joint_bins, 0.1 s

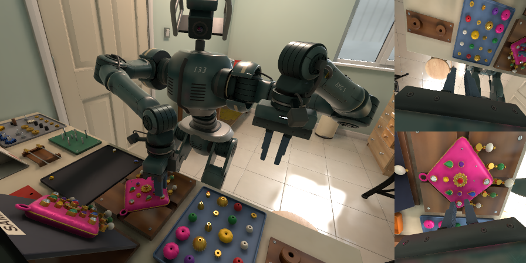R joints 98 -14 -104 64 -76 79 -34, 438 144 61, 1 0 -100, -94 -33 0, 20. L joints 96 83 -69 117 104 -113 41, 333 385 210, -1 -1 -100, 7 -100 1, 20. Torso joints 328. Base. Camera 740 411 451, -78 -43 -46, -51 86 7

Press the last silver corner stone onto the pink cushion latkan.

130 141 129 147 126 126 119 46 128 128 128 128 128 128 128 46 128 128 128 128
